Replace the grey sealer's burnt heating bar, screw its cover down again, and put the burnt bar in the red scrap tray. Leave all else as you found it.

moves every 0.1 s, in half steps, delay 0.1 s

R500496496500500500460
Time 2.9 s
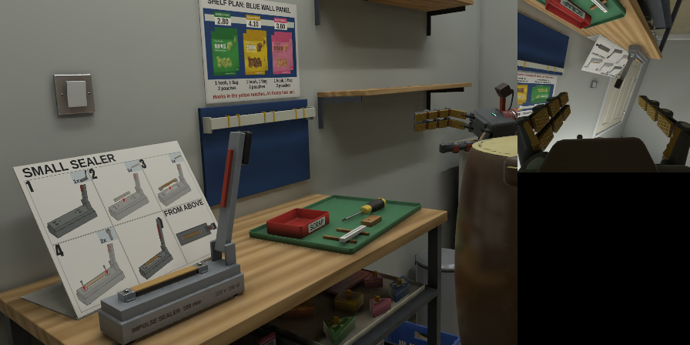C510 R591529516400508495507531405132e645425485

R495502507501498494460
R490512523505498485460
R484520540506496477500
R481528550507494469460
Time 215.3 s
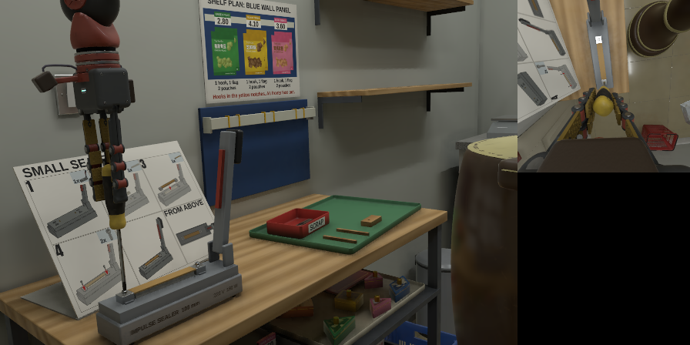C510 R440533434500600500573500432031e526404414

R500496498498388500500
R502496498498388500500
R502496498498386500500
R502496496498386500500
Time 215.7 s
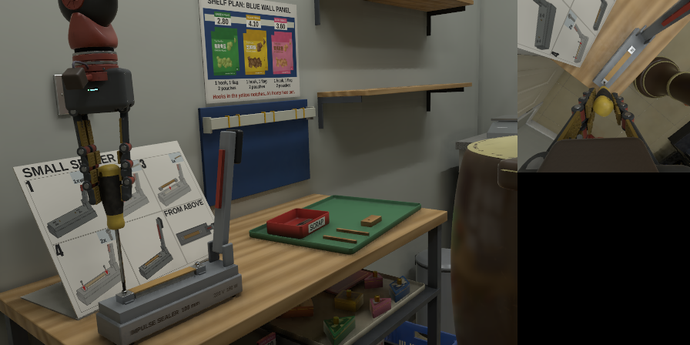C510 R440533434500600500600500508031e526405414

R502496496500388500500
R504496496500388500500
R504496496498388500500
R504496496498386500500
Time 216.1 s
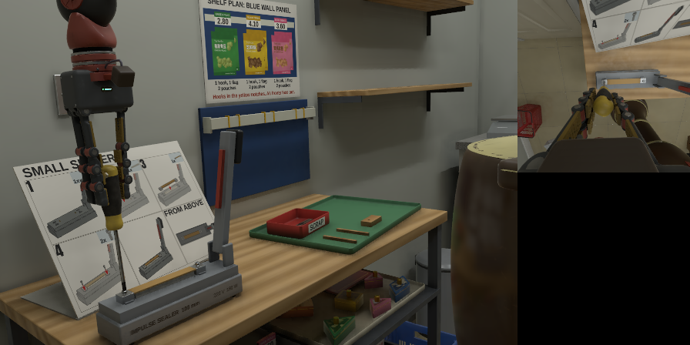C510 R440533433500600500561500579031e526405414

R506494497498386500500
R506494497498388500500
R506496497500388500500
R506496497500388500500
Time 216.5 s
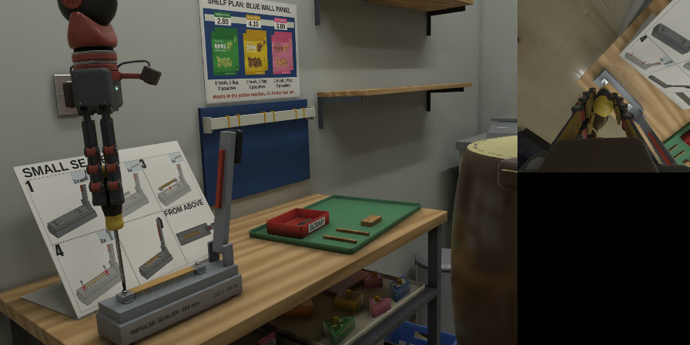C510 R440533433500600500482500598031e526405414

R506496497498388500500
R508496499498388500500
R506496499498386502500
R506496501498386502500
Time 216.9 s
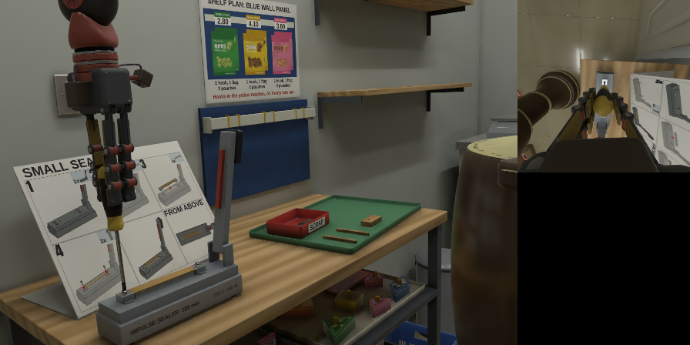C510 R441533433500600500415500553031e526404414

R506496501500388500500
R506496501500396500500
R506500499500434500500
R504502498500482500500
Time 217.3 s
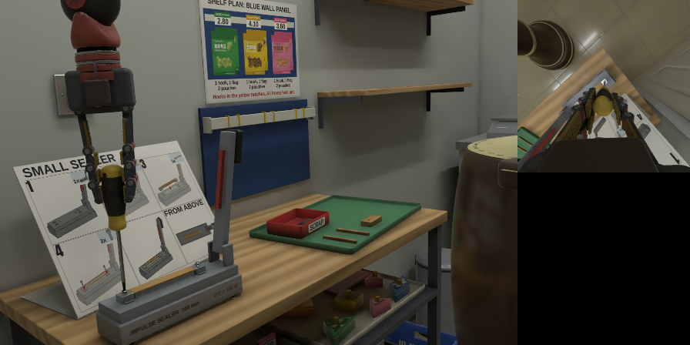C510 R441533433500600500402500479031e527404414

R504502498500542500500
R502502498502588500500
R502500498502610500500
R500500498502614500500
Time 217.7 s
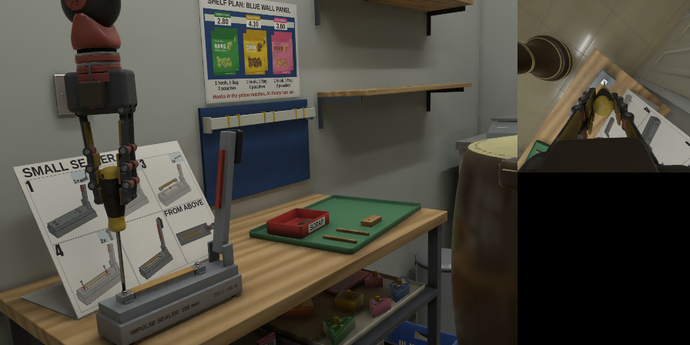C510 R441533433500600500401500516031e527404414

R500500498502614500500
R500500498502614500500
R502500500502614502500
R502500500502614502500
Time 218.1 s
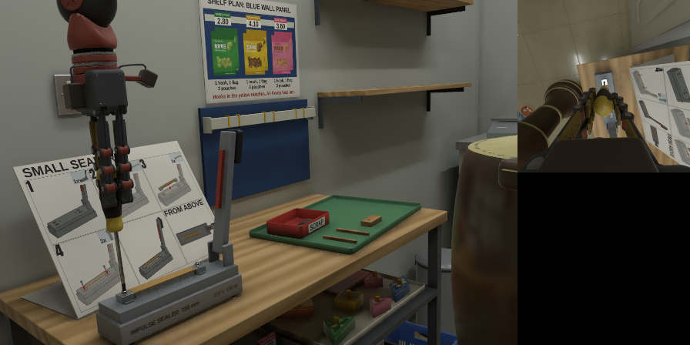C510 R440533432501600500446500584031e526405414

R500500502502614500500
R500500502502616500500
R502500504502616500500
R504500504502614502500
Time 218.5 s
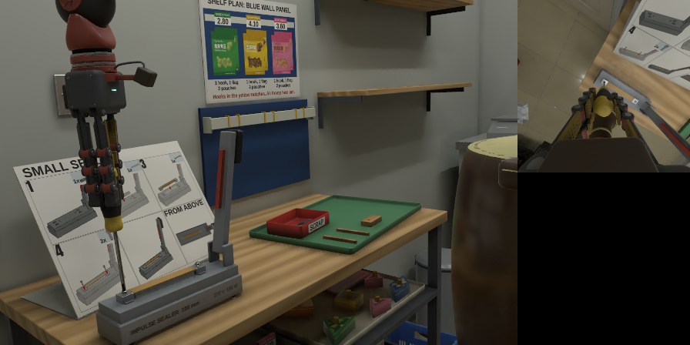C510 R440533433501600500526500597031e526405414

R504500504502614502500
R504500502502614500500
R504500502502614500500
R504500502502614500500
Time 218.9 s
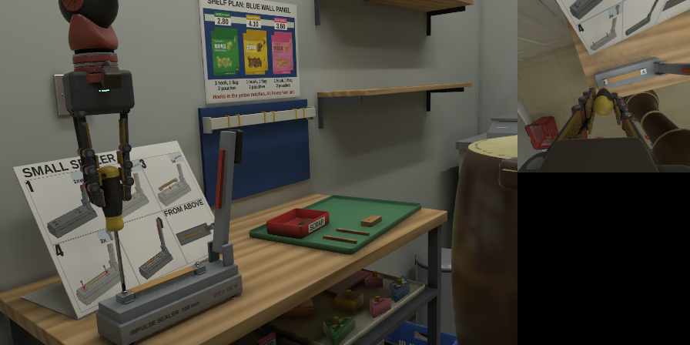C510 R440533434500600500589500546031e526405414

R506500501502614500500
R506500501502614500500
R506500501502616500500
R506500499502616500500
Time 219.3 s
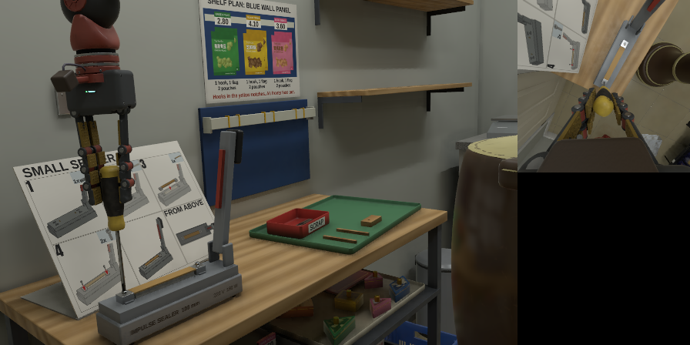C510 R440533434500600500594500466031e526405415

R508500499504614498500
R508500497504614498500
R508500497502614500500
R508500497502606500500
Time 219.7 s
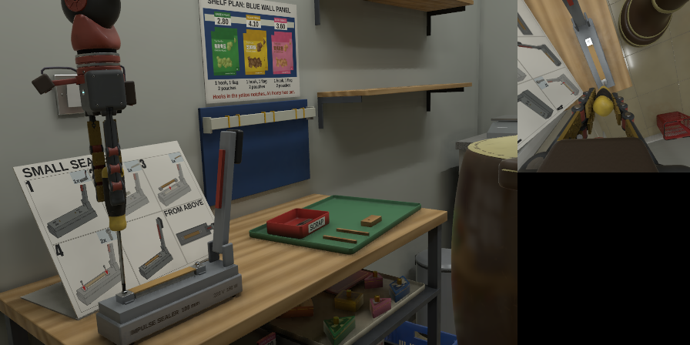C510 R441533434500600500537500407031e526405415

R506500497502568500500
hold
R504500498500506500500
R504500500500502500500
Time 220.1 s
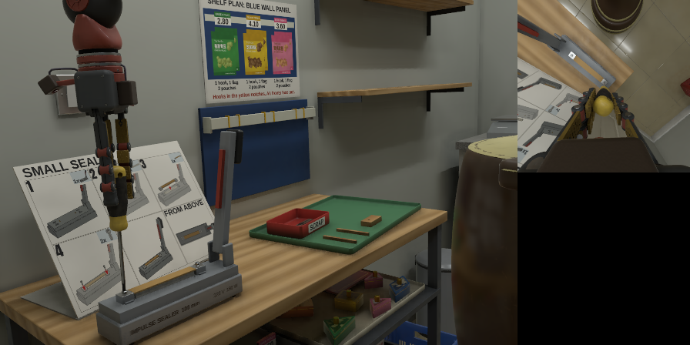C510 R441533434500600500498500400031e527405414

hold
hold
R504496498
R504492498502492500500
R502492498500454500500
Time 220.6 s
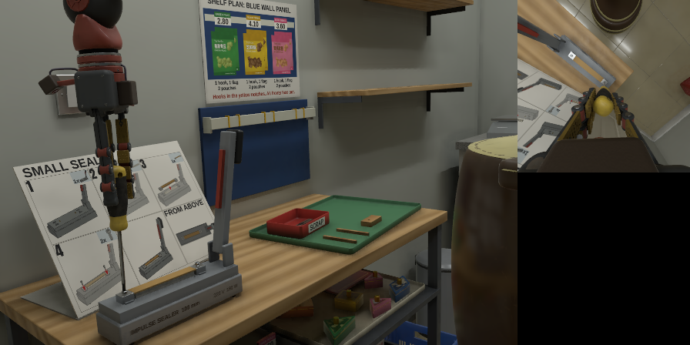C510 R441533434500600500498500400031e527405415

R502492500500412500500
R502494502500392500500
R500494500498388500500
R500496498498388500500
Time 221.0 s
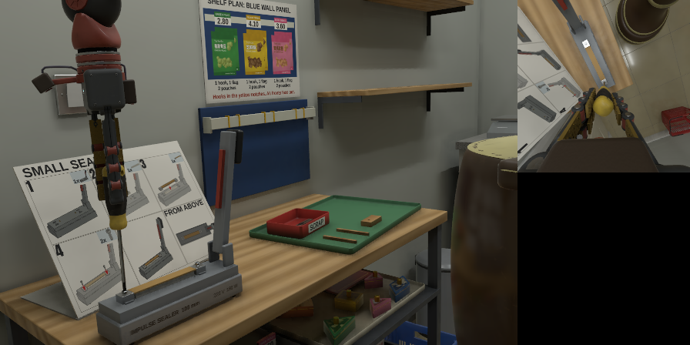C510 R441533434500600500549500413031e527404414

R500496498498388500500
R500496498498388500500
R500496498498386500500
R502496496500386500500
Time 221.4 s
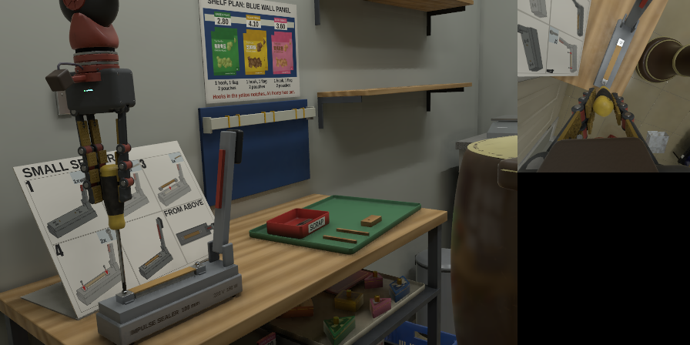C510 R440533434500600500597500477031e526405414

R502496496500388502500
R502496496498388500500
R502494496498388500500
R504494496498388500500
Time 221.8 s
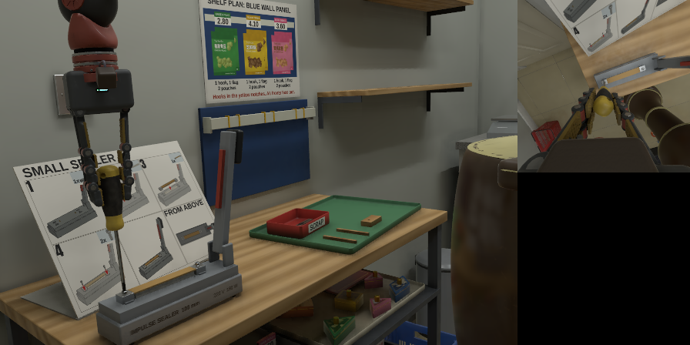C510 R440533433500600500582500557031e526405414

R504496496500386500500
R506496497500386500500
R506496497498388500500
R506494497498388500500
